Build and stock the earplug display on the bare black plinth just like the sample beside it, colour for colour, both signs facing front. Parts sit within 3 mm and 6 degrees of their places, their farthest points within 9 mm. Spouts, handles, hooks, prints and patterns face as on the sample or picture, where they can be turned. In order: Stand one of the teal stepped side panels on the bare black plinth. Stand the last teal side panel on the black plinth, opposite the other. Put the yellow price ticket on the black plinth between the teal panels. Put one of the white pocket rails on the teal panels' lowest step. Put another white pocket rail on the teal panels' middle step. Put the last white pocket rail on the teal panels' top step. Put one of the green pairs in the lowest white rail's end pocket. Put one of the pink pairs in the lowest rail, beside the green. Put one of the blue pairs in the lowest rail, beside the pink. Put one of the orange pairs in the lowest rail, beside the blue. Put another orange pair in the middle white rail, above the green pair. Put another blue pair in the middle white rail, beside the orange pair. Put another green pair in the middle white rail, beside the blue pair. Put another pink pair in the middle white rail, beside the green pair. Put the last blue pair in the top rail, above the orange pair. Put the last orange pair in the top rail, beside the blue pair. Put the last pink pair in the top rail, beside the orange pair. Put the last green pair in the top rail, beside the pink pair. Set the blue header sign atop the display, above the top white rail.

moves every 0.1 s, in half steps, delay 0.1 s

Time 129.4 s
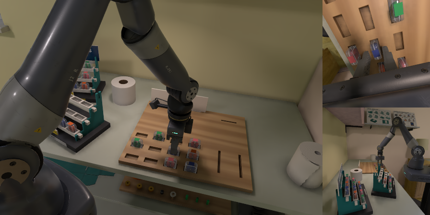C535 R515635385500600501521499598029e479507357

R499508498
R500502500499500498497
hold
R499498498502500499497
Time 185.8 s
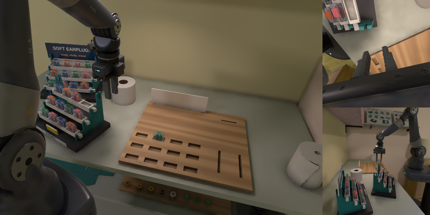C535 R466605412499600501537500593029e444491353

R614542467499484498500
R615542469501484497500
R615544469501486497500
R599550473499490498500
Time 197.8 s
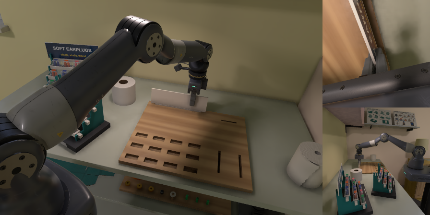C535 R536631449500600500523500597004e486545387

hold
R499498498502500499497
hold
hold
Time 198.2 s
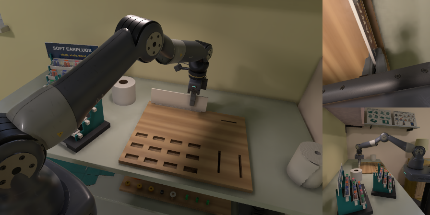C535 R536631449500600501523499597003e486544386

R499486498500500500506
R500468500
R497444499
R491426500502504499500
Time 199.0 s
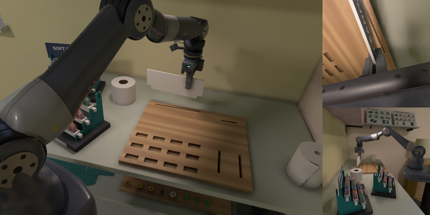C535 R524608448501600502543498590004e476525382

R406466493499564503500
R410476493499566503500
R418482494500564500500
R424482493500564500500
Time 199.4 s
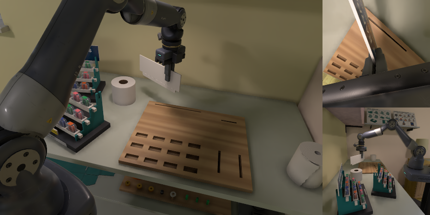C535 R505602447501600501580498559004e465513378

R426482494501566502500
R431484494501566502500
R431484494501564502500
R431484494501566502500
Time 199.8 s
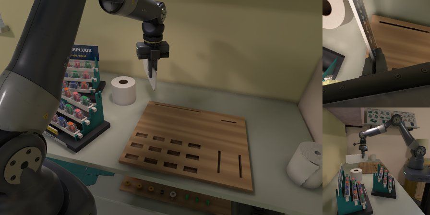C535 R488599446501600501599499513004e456507375

R435486494500564500500
R436486495500564500500
R435484494500564500500
R434484494503566501500
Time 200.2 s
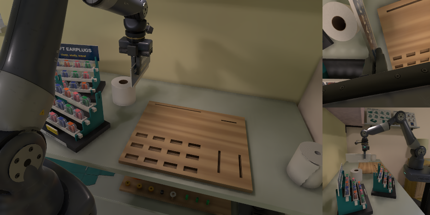C535 R474596445501600501593499464004e449502372

R435486494503564501500
R435484494500564500500
R434484494500566500500
R434484494502566499500
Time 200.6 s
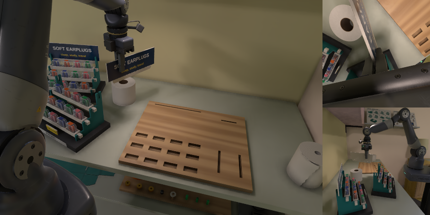C535 R459593444502600501565500424004e442499369

R433484493502566499500
R429484495502566499500
R427484496501564502500
R424484493501566502500
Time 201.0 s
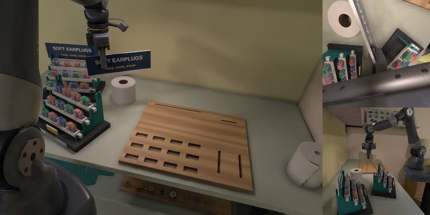C535 R444590443502600501521500402004e436497366

R421482492502566499500
R415482493502566499500
R409480492500564500500
R405482492500560500500
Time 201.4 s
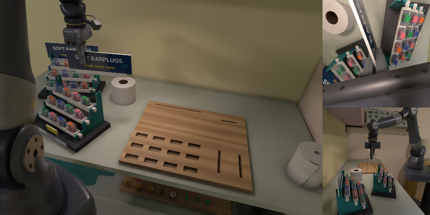C535 R425586442503600500472500404004e429496364

R419498493500546500500
R438518494500532500500
R466532495500518500500
R489534497
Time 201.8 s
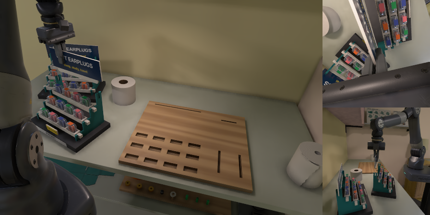C535 R411590441503600499448501414004e423497366

R501520497501502502500
R501506497
hold
hold
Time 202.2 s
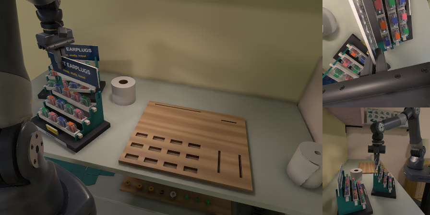C535 R410592441502600499447500415004e423497367

R503500496499500498500
R504500495498500496500
R503502496
R504502498
hold
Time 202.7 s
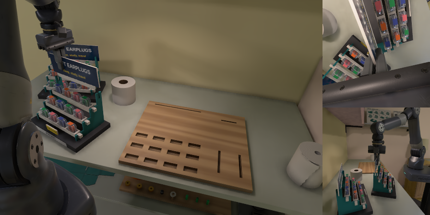C535 R411593440504600498447500415004e423498367

R501500497
hold
hold
hold
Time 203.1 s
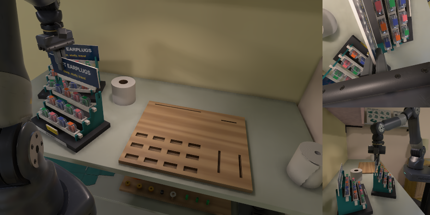C535 R411593440504600498447500415004e423498367

hold
R504498498
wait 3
R501502497
R500506496
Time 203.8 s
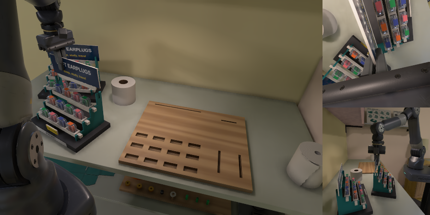C535 R411593440504600498447501415004e423498367

R501508497
R501508497
R501508497
R501510497
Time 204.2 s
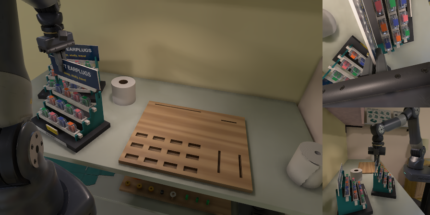C535 R411596440504600498447500415004e423498368

hold
hold
hold
R502500499
R500504500
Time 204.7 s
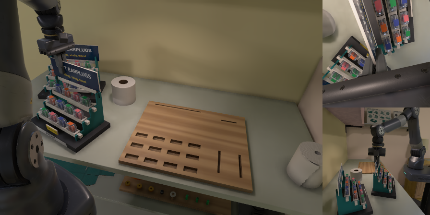C535 R411597440504600498447501415004e423499369

R500508500
R502510499
hold
hold
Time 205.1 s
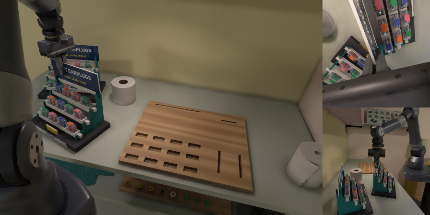C535 R411599440504600498447500415004e422499370

R501498497
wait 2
R502504499504500503500
R502510499506500506500
R503512496
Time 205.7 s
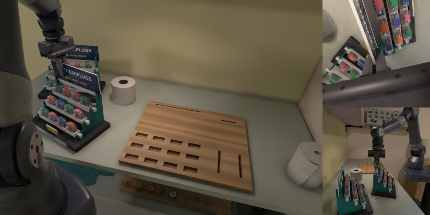C535 R411600440502600500448501415004e423499369

R503512496
hold
hold
hold
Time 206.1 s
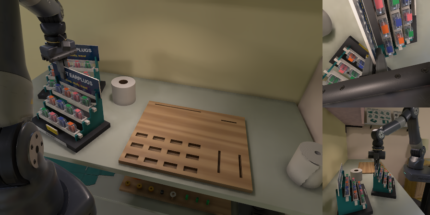C535 R411602440501600501447501415004e423499370

R503498496500498500510
R501500497500498500509
R502500499500500500500
hold
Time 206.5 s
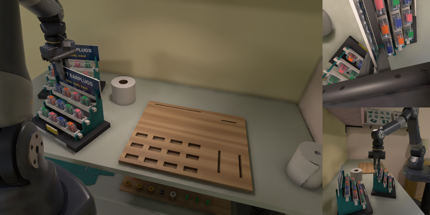C535 R411602440501600501448501415013e423499370

R501498497
hold
hold
hold
R502484499
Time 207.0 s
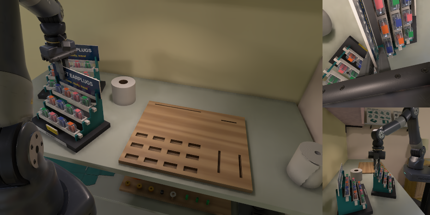C535 R411602440501600500448501415013e423499370

R502466499
R502444499
R503428496500500500540
R502416490500500500540
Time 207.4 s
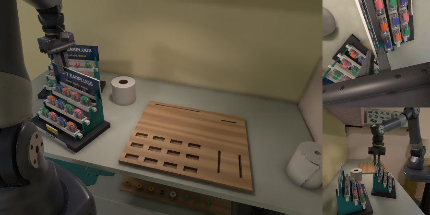C535 R411591440501600501448501415015e424496365

R501414481500500500540
R504436452499500498540
R508462421499500498540
R511480397500500500540
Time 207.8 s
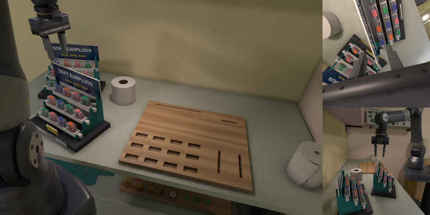C535 R412577430502600500448501415052e426490352

R512488382500500500540
R512496382500500500540
R509502398500500500540
R507512428
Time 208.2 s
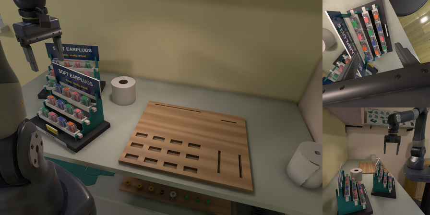C535 R414577406502600501448502415089e429485330

R506520456
R503514480
R501504493
hold
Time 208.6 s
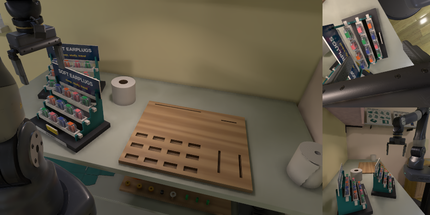C535 R415579400502600501448502415110e430484326

hold
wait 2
R501500502
hold
hold
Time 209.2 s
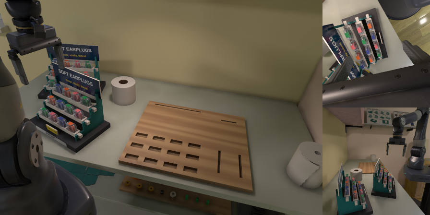C535 R415580400502600501448502415110e430484326

hold
R502500499
hold
hold
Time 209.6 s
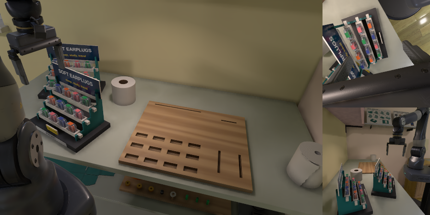C535 R415580400502600501448502415110e430484326

hold
hold
hold
hold
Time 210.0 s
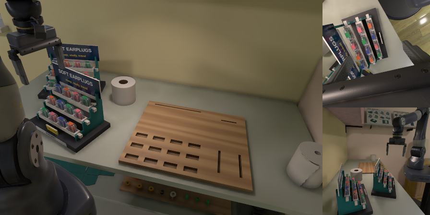C535 R415580400502600501448502415110e430484326

done
